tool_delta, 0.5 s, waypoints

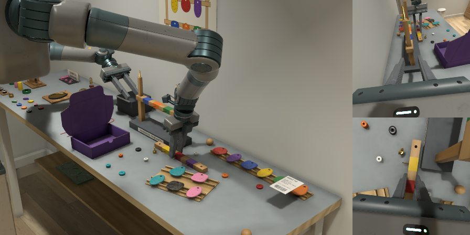R -18 809 1540, -16 97 20, 77 0 64, 25. L -200 699 1864, 56 50 -66, -76 0 -64, 42. Base. Camera 826, -1 40 92, 100 2 0

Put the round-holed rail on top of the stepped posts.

R506500481500500500490 L500500500 B500500500
